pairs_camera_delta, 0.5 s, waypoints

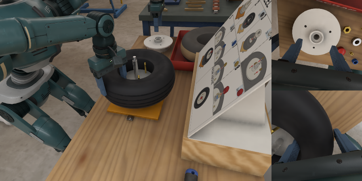R -73 -18 642, 11 76 64, -74 49 -46, 77. L 116 -333 991, 10 76 65, -31 64 -70, 66. Base. Camera 529, -10 -75 -65

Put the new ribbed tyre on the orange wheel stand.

R: position x=+1 y=+8 z=+8 rotation rx=+1.6 ry=+0.4 rz=-1.3 grip=-10 | L: position x=+0 y=+0 z=+0 | base forward=+0 left=+0 turn_left=+0.0
